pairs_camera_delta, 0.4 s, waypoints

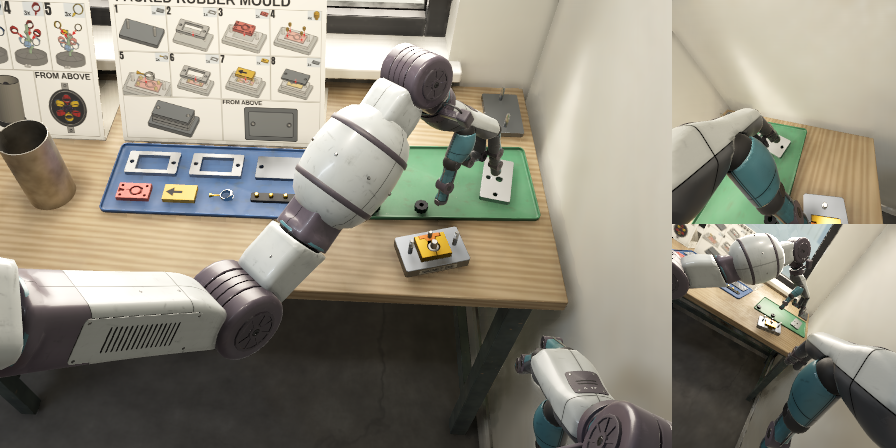R 247 241 750, -1 61 80, 10 -79 60, 119, tips 21 -14 152, 30 130 154, 6 130 155. L 237 -76 1075, 6 82 57, -78 39 -48, 85, tips 22 14 151, 22 -129 153, 9 -54 93. Base. Camera 916, 1 -61 -79

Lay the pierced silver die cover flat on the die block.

R: position x=+0 y=+0 z=+0 thumb thumb_x=+0 thumb_y=+0 thumb_z=+0 index index_x=+0 index_y=+0 index_z=+0 middle middle_x=+0 middle_y=+0 middle_z=+0 | L: position x=+58 y=-7 z=-21 rotation rx=+4.3 ry=-10.0 rz=-5.3 grip=-1 thumb thumb_x=+0 thumb_y=+0 thumb_z=+0 index index_x=+0 index_y=+0 index_z=+0 middle middle_x=+0 middle_y=+0 middle_z=-1 | base forward=+0 left=+0 turn_left=+0.0
